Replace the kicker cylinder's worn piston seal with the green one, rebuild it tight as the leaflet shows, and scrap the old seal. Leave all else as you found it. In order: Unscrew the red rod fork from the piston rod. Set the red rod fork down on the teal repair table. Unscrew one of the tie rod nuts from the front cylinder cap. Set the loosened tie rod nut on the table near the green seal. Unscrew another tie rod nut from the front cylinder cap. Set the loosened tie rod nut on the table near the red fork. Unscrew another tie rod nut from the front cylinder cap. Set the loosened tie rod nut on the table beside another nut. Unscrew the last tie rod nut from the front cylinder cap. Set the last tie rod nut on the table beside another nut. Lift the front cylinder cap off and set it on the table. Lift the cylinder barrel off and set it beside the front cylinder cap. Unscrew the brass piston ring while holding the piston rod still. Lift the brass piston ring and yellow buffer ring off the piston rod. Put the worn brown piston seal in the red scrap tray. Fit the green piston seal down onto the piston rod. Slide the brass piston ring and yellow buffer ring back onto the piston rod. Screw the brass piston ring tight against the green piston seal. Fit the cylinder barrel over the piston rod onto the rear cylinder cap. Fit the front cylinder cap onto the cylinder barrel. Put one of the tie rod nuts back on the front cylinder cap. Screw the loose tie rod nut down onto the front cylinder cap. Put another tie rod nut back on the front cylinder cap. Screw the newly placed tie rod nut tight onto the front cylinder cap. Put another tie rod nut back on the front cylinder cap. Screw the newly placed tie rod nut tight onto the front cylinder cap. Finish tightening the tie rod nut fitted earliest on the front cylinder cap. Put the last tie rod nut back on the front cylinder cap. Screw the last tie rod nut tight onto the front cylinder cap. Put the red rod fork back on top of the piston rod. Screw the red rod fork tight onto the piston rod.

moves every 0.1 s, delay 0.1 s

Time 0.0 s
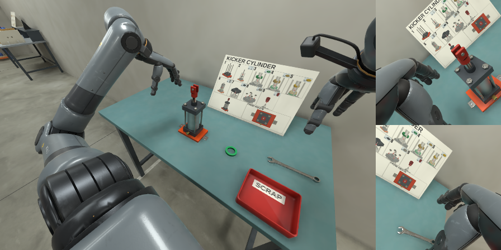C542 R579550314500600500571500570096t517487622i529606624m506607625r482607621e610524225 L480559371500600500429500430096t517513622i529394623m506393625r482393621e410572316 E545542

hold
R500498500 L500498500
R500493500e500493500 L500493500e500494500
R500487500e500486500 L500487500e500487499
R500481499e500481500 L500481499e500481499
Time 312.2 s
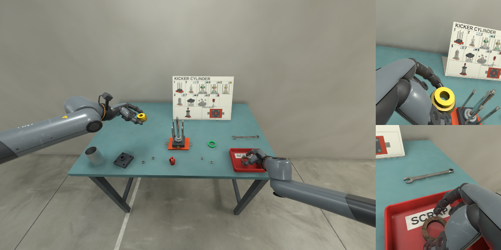C542 R580652352459586529566506575035t517511624i527580625m506545564r486543557e627568252 L447596370572569508521489403025t517482624i526425625m506455563r486457556e377551260 E500542

Ri500504500m500498508r500499505
Rm500500506r500499506
Rm500501505r500499505
Rr500499504
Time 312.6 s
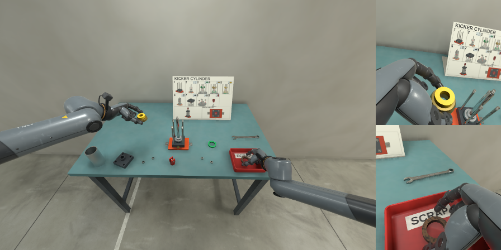C542 R580652352459586529566506575040t516508624i527584625m506543573r487541564e627568252 L447596370572569508521489403025t517482624i526425625m506455563r486457556e377551260 E500542

R500499499
R500498499m500500501r500500501
R500497500r500500501
R500494500 Lt501487498
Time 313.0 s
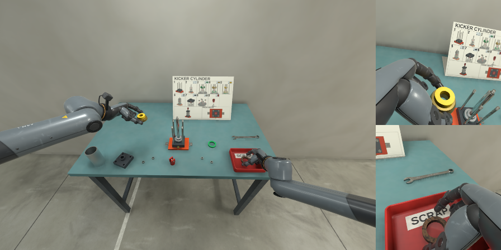C542 R580652352459586529566506575040t516508624i527584625m506544575r487541566e627568252 L447596370572569508521489403025t517482624i526425625m506455563r486457556e377551260 E500542

R500487500
R500478500e503481500
R498472501e503477501
R493469505501500501500
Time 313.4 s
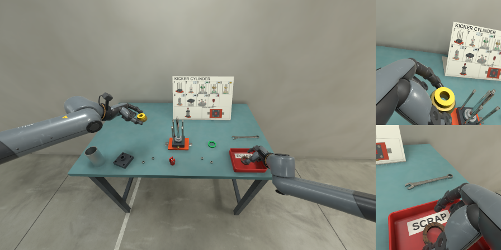C542 R580644353459586530566505575040t516508624i527584625m506544575r487540567e628561252 L447596370572569508521489403025t516482624i526425625m506455563r486457556e377551260 E500542

R482478513502500503500
R468495525504500505500
R459510532505501507500
R455515534505501508500e479545529 L500500501
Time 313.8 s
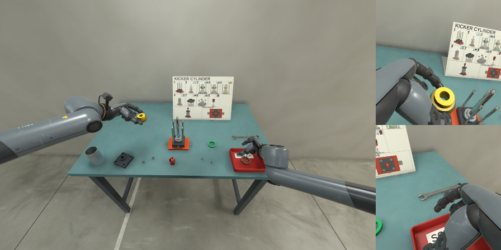C542 R567640362453581534565506575040t516508624i527584625m506544575r487540567e625569259 L447596370572569508521489403025t516482624i526425625m506455563r486457556e377551261 E500542

R458515531505501507500e477539527
R464512526505500506500
R472510520504500505500
R481507514502501504500
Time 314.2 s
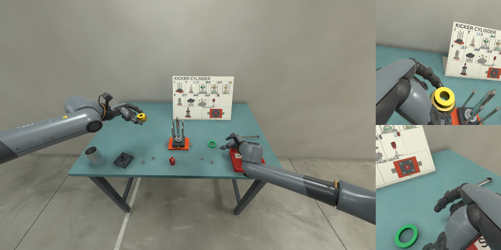C542 R552645374446575539565508576040t516508624i527584625m506544575r487540567e615584269 L447596370572569508521489403025t516482624i526425625m506455563r486457556e377551260 E500542

R488504509
R495501504501500501500
R499500500
R500500499
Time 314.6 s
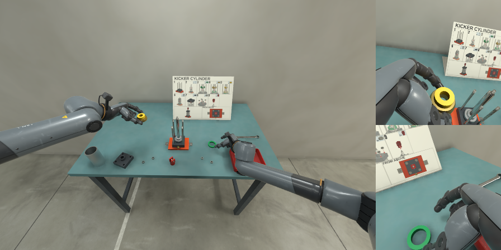C542 R548646376444573540565509575040t516508624i527584625m506544575r487540567e613586270 L447596370572569508521489403025t516482624i526425625m506455563r486457556e377551260 E500542

hold
R497502501t500499500i500499500
R493506503t501503500i500495500m500500499r500500499 Lt504487498
R488509505t501500500i500499500m500500501r500499500
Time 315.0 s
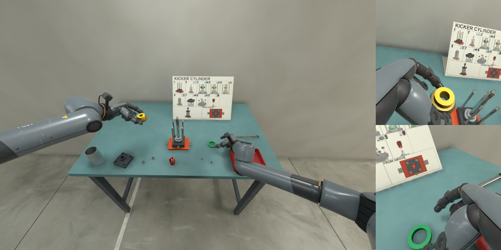C542 R547647377444573540565508575039t517508624i527583625m506544575r487540567e611588271 L447596370572569508521489403025t516482624i526425625m506455563r486457556e377551260 E500542

R484513506t501502500i500498500m500501500r500499500
R486513506i500502500m500500501r500500501
R491512504t499500500e490507506
R496510502e493504504
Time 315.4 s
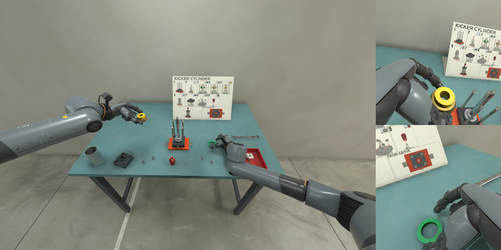C542 R542653379444573540565509575037t517510624i527583625m506544575r487540567e606592274 L447596370572569508521489403025t518482624i526425625m506455563r486457556e377551260 E500542

R497509501e495505501
R499506500e497504500
Re499502500
hold
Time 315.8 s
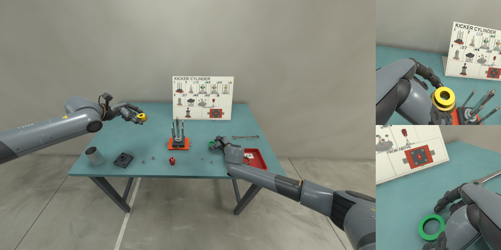C542 R541655380444573540565509575038t517509624i527583625m506544575r487540567e605594274 L447596370572569508521489403025t518482624i526425625m506455563r486457556e377551261 E500542

Lt501487498
hold
hold
R500501500
R500502500
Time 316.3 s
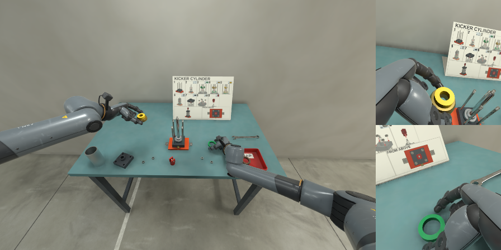C542 R541655380444573540565509575038t517509624i527583625m506544575r487540567e605594274 L447596370572569508521489403025t516482624i526425625m506455563r486457556e377551261 E500542

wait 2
Rt500504500i500495500
R500501500t500510500i499489500
hold
Rt499509500i499495500
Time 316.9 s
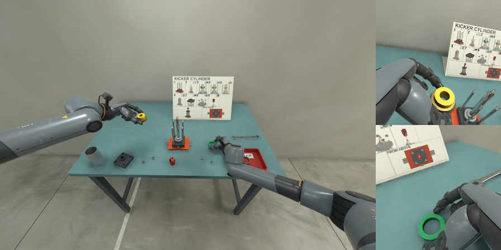C542 R541655380444573540565509575029t518514624i526575625m506544575r487540567e605594274 L447596370572569508521489403025t516482624i526425625m506455563r486457556e377551261 E500542

Rt499499500i500498500m500500499r500500499
Rt499500499i500496499m500500497r500500498
Rt499502499i500494499r500500497
Rm500500497r500500497
Rt499504500i500497500m500500497r500500497
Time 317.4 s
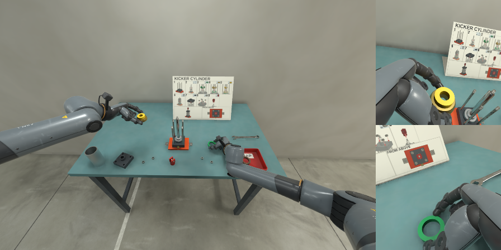C542 R541655380444573540565509575029t518513623i526573625m506544572r487540564e605594274 L447596370572569508521489403025t516482624i526425625m506455563r486457556e377551260 E500542

hold
hold
Rt499504500i500496500m500500499r500501499
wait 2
Rt499505499i500495499 Lt504487498
R500498500
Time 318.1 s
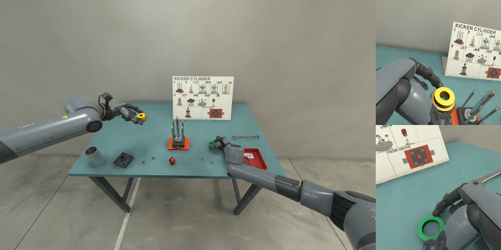C542 R541655380444573540565509575028t518514624i526573625m506544570r487541562e605594274 L447596370572569508521489403025t516482624i526425625m506455563r486457556e377551261 E500542

R500492500
R497482500501499500500
R491472500501497500500
R486464501500496499500e506480511
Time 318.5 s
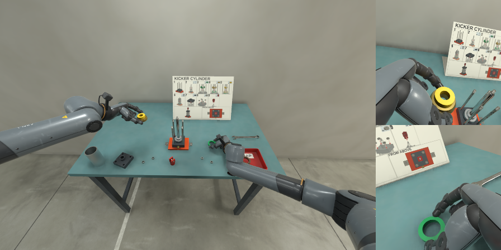C542 R540650379444573540564508576027t516515623i526572625m506544570r487541562e606591275 L447596370572569508521489403025t518482624i526425625m506455563r486457556e377551260 E500542

R481456502500495499500e506475514
R479452501500494500500
R478450501500493500500t502505500 Lt501487498
R477449501500492500500
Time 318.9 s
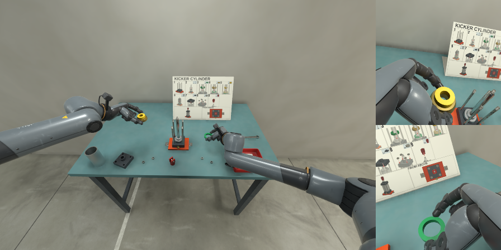C542 R531631380441573536558508581026t516515623i526572625m506544570r487541562e608582280 L447596370572569508521489403025t518482624i526425625m506455563r486457556e377551260 E500542

R475451501499492500500e499474517
R471453502499491500500e495475519
R467456503500490500500e490479520
R462461503500489500500e486482521
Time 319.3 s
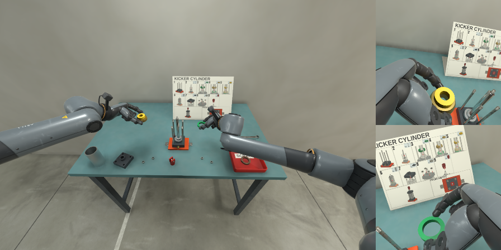C542 R519610381437573527548508587026t517515623i526572625m506544570r487541562e606572288 L447596370572569508521489403025t516482624i526425625m506455563r486457556e377551260 E500542

R457467503500487500500e481484523
R456475503500487500500
R457484503500487500500
R464492503500489500500
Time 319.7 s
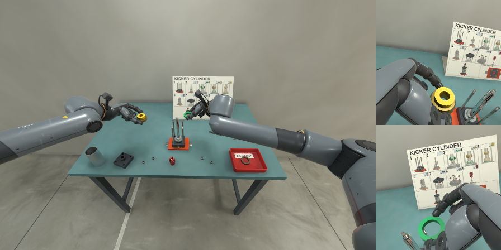C542 R501598382433573515531508595026t517516623i526572625m506544570r487541562e597567297 L447596370572569508521489403025t516482624i526425625m506455563r486457556e377551260 E500542

R474497502501492500500
R485499501501496500500
hold
hold
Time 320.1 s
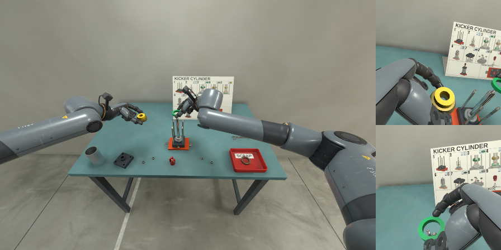C542 R491596382432573509521508597026t517516623i526572625m506544570r487541562e592567300 L447596370572569508521489403025t516482624i526425625m506455563r486457556e377551260 E500542

hold
hold
R500509500
R499518500500499500500e499506499
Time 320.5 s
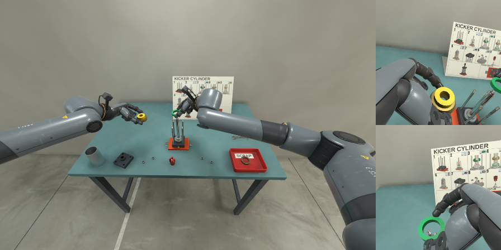C542 R491597382432573509521507597026t517516623i526572625m506544570r487541562e592568300 L447596370572569508521489403025t516482624i526425625m506455563r486457556e377551260 E500542

R499526500e498510498
R500529501500500501500e497515497
R501532500e498516496
R500530499e497514497
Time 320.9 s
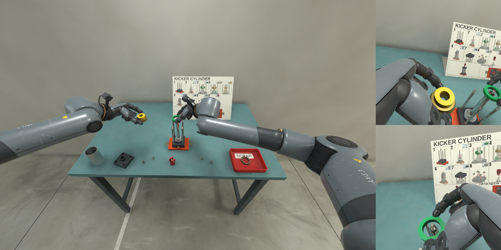C542 R491609382432573508520508598026t517515623i526572625m506544570r487541562e591573299 L447596370572569508521489403025t516482624i526425625m506455563r486457556e377551260 E500542

R500523499500500500500e496513497
R500518500
R500515500
R500515499
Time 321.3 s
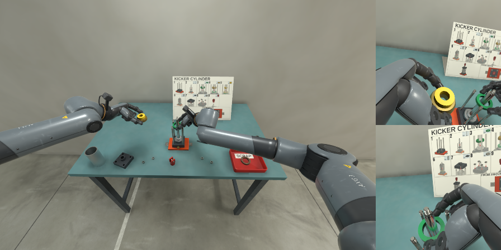C542 R491619382432573508520508598028t517515624i526573625m506544570r487541562e590578298 L447596370572569508521489403025t516482624i526425625m506455563r486457556e377551260 E500542

R501517499
R500519499
R500525499t499502500
R500529498
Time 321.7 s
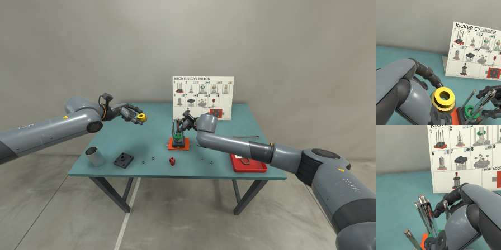C542 R491626383432573508520508598022t518519623i526571625m506544570r487541562e588583297 L447596370572569508521489403025t516482624i526425625m506455563r486457556e377551260 E500542

R501527498e495512496
R501521499
R501512499
hold
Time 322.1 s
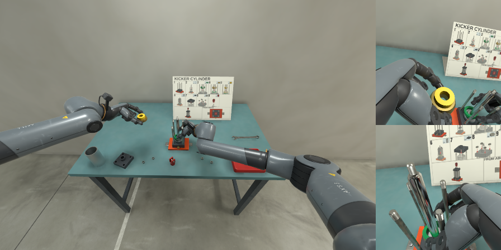C542 R491636383432573508520508598022t517519623i526571625m506544570r487541562e586587295 L447596370572569508521489403025t516482624i526425625m506455563r486457556e377551260 E500542

R501501498
hold
R500499500500500500500
Lt504487498
hold
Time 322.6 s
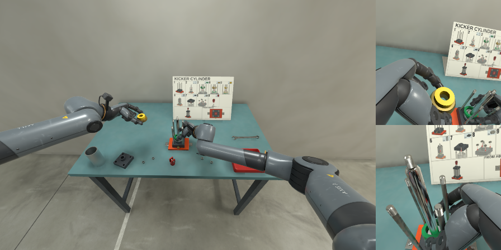C542 R491637383432573508520508598022t517519623i526570625m506544570r487541562e586587296 L447596370572569508521489403025t516482624i526425625m506455563r486457556e377551260 E500542

R501500499
R500500500
hold
hold
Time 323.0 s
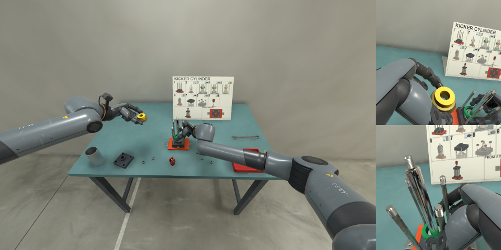C542 R490637383432573508520508598022t517519623i526570625m506544570r487541562e585587296 L447596370572569508521489403025t518482624i526425625m506455563r486457556e377551261 E500542

Lt501487498
Rt501501500
Ri500499500
Rt499500500i500501500
Rt500499500
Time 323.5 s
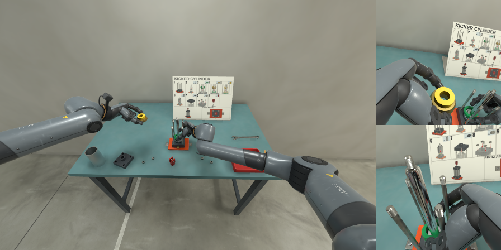C542 R490637383432573508520508598023t517518623i526571625m506544570r487541562e586587296 L447596370572569508521489403025t517482624i526425625m506455563r486457556e377551260 E500542

Rt500498500i500502500
Rt500497500i500502500
Rt500496500i500503500
Rt500491500i501511500m500500502r500499502
Rt500490500i501513500m500500504r500499503
Rt500493500m500500504r500499504
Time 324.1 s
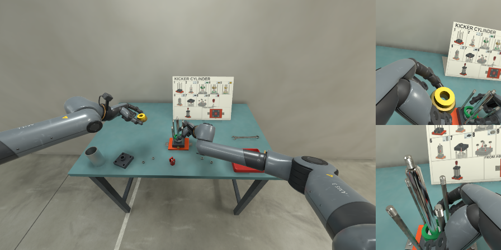C542 R490637383432573508520508598036t517510623i527581625m506544571r487540563e586587296 L447596370572569508521489403025t517482624i526425625m506455563r486457556e377551260 E500542

Rm500500503
Rr500500502
Rm500500501
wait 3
R501500499
R501501498
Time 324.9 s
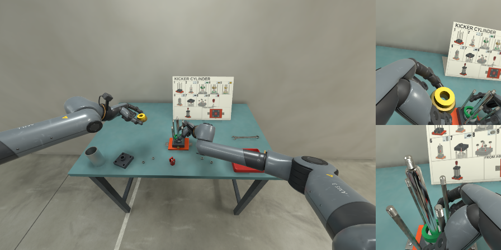C542 R491637383432573508520508598042t516507623i527586625m506544575r487540566e586587296 L447596370572569508521489403025t517482624i526425625m506455563r486457556e377551260 E500542

hold
R501499499
R504496499
R508492499
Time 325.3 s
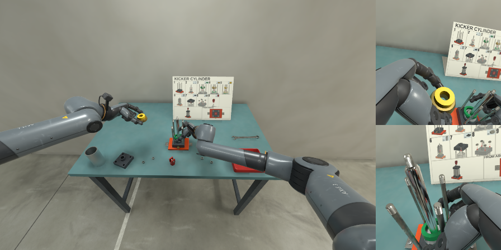C542 R491636382432573508520508598042t516507623i527586625m506544575r487540566e587587295 L447596370572569508521489403025t517482624i526425625m506455563r486457556e377551260 E500542

R514485498
R518479497
R518480498
R514484498
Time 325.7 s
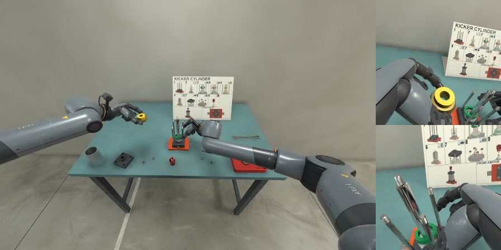C542 R498629382432573508520508598042t516507623i527586625m506544575r487540566e593582294 L447596370572569508521489403025t517482624i526425625m506455563r486457556e377551261 E500542

R507492499
hold
R500500500
hold
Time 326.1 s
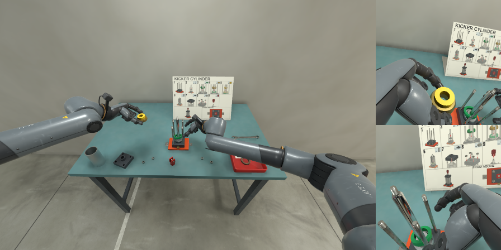C542 R500627381432573508520508598042t516507623i527586625m506544575r487540566e595581293 L447596370572569508521489403025t517482624i526425625m506455563r486457556e377551260 E500542

R501501500t500499500i500501500
R501506500499502502500
R501512499498503503500
R501514499498502503500
R500511500499502503500e498506498
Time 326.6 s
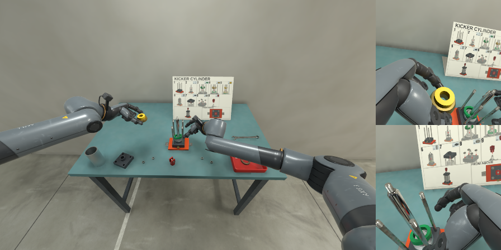C542 R500630381430571508522510597043t516506623i527587625m506544575r487540566e595584292 L447596370572569508521489403025t517482624i526425625m506455563r486457556e377551260 E500542

R500507500
R500502500500500501500
R500500499
hold
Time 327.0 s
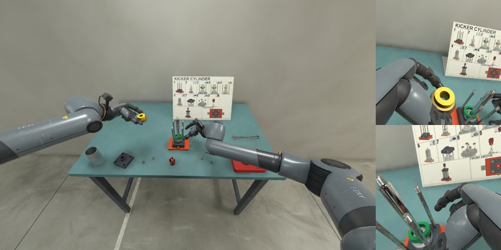C542 R500633381428569509523512597043t516506623i527587625m506544575r487540566e594584292 L447596370572569508521489403025t517482624i526425625m506455563r486457556e377551260 E500542

hold
hold
R494506501
R488512502
R483517502
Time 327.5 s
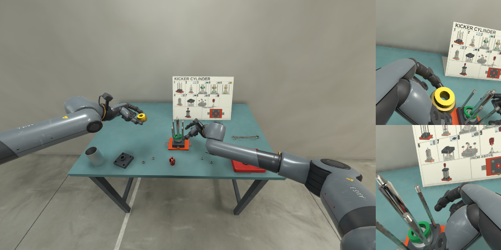C542 R498634382429569508523512597043t516506623i527587625m506544575r487540566e592586292 L447596370572569508521489403025t517482624i526425625m506455563r486457556e377551261 E500542

R482518502
R484516502
R488511501
R494505500
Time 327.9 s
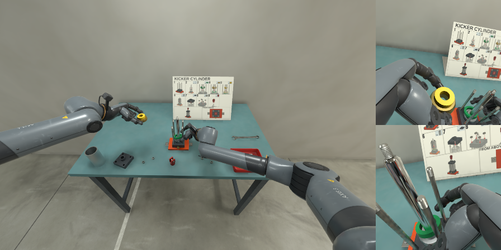C542 R492641383429570508523512597043t516506623i527587625m506544575r487540566e585591293 L447596370572569508521489403025t517482624i526425625m506455563r486457556e377551260 E500542

hold
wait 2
R500500500
Rt500504500i499494500
hold
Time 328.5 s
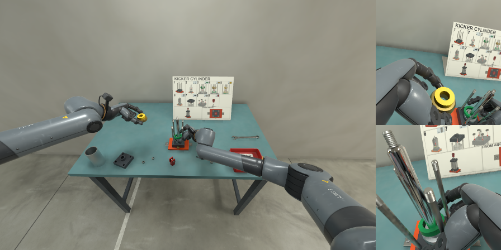C542 R491642383429569509523512597043t516506623i527587625m506544575r487540566e584592293 L447596370572569508521489403025t517482624i526425625m506455563r486457556e377551260 E500542

hold
Rt500503500i499495500
Rt500503500i499495500
Rt500503500i499495500
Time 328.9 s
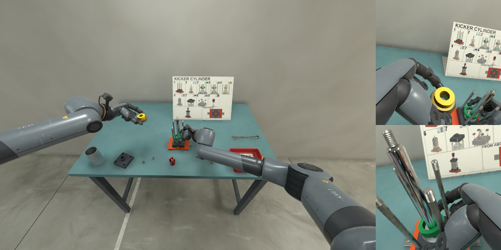C542 R491642383429569509523512597035t516510623i526579625m506544575r487540566e584592293 L447596370572569508521489403025t517482624i526425625m506455563r486457556e377551260 E500542

Rt500503500i499495500
Rt500504500i499495500
Rt500504500i499495500
Rt501501500i500498500
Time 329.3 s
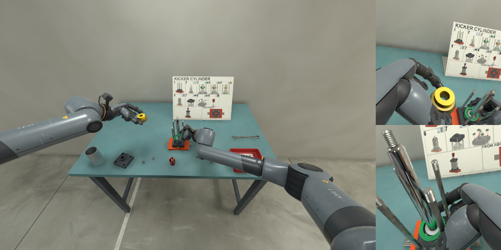C542 R491642383429569509523512597030t516513623i526574625m506544575r487540566e584592293 L447596370572569508521489403025t517482624i526425625m506455563r486457556e377551260 E500542

Rt501505500i500495499m500500498r500500499
Rt501508499i500493498m500500497r500500497
hold
Rt500509499i499492499m500500497r500500497
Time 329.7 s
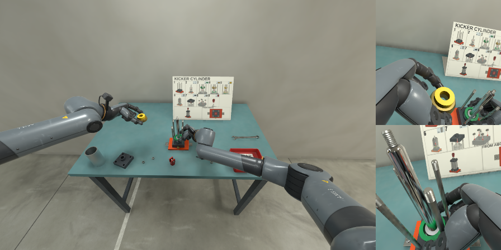C542 R491642383429569508523512597028t517514623i526574624m506544572r487540564e584592293 L447596370572569508521489403025t517482624i526425625m506455563r486457556e377551260 E500542

Rm500500497r500500497
Rt501508500m500500497r500500497
Rm500500497r500500497
hold
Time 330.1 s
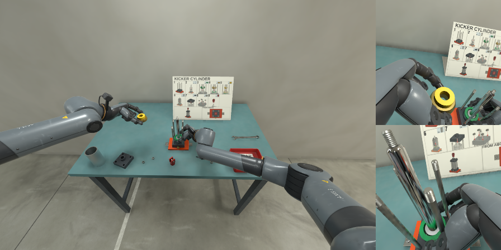C542 R491642383429569508523512597028t516514624i526574625m506544568r487540561e584592293 L447596370572569508521489403025t517482624i526425625m506455563r486457556e377551260 E500542

Rm500500497r500501497
R500500500
Rm500500497
Rm500501498r500501499
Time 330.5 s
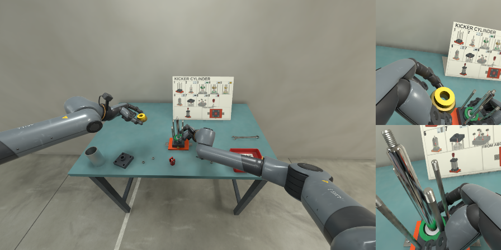C542 R491642383429569508523512597028t516514624i526574625m506544565r487541558e584592293 L447596370572569508521489403025t517482624i526425625m506455563r486457556e377551260 E500542

R499501499
hold
R500501498
R501502499
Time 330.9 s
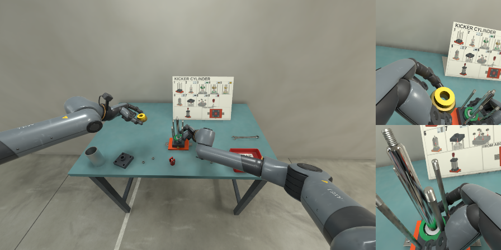C542 R490643382429569509523512597028t516515624i526574625m506545564r487542557e584592293 L447596370572569508521489403025t517482624i526425625m506455563r486457556e377551260 E500542

hold
R501501500
R501501500
hold
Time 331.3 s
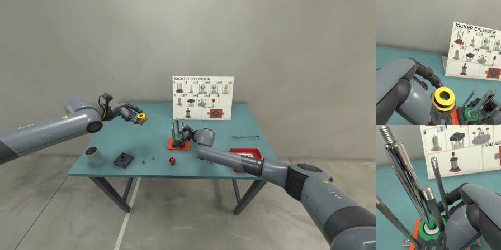C542 R491643383428569508523512597029t516515624i526574625m506545564r487542557e584592293 L447596370572569508521489403025t517482624i526425625m506455563r486457556e377551261 E500542

R500501500500501500500
hold
R500501500
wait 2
Rt501504500i500496500
Rt500499500i500499500
Ri500501500
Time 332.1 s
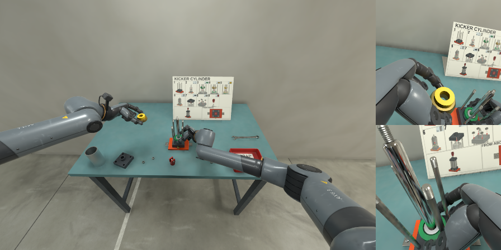C542 R491643383429569509523512596030t517514624i526574625m506545564r487542557e583592293 L447596370572569508521489403025t517482624i526425625m506455563r486457556e377551261 E500542

Rt500498500i500502500
Rt500498500i500502500
Rt500497500i500503500
Rt500493500i501509500m500499504r500499503
Ri501510500m500499507r500499505
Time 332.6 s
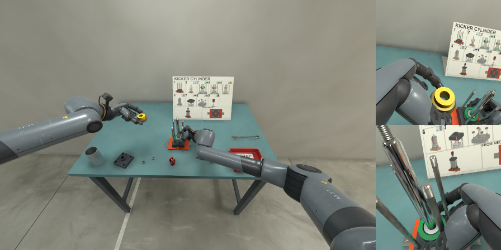C542 R491644383429569509524512596034t517511624i526578625m506545564r487542557e583593293 L447596370572569508521489403025t517482624i526425625m506455563r486457556e377551260 E500542

Rt500496500m500499507r500499505
Rt500499500m500500506r500499506
R500500499m500500504
Rr500500503
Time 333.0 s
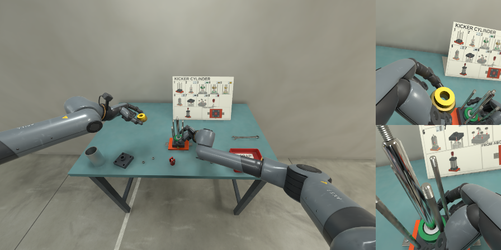C542 R491644383429569509524512596043t516506624i527586625m506544573r487540564e583593293 L447596370572569508521489403025t517482624i526425625m506455563r486457556e377551260 E500542

R502498499m500500502r500500502
R505494499
R511489499
R518483498e520485499
